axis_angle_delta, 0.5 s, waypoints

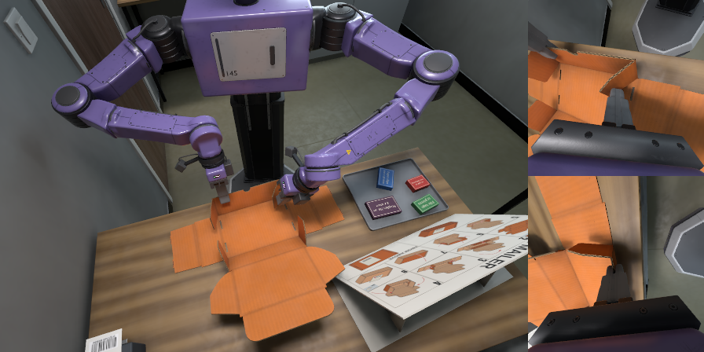R 431 -103 897, 36 10 -93, -90 -24 -37, 2. L 447 64 895, -12 -44 -89, -24 88 -41, 0. Base. Camera 839 37 1579, -57 -2 -82, 3 100 -5

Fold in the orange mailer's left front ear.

right position: 0.0 0.0 0.0; rotation: -0.57 0.10 -0.81 0.2; gripper: 0.0
left position: 0.1 4.2 4.9; rotation: 0.14 -0.26 -0.95 12.3
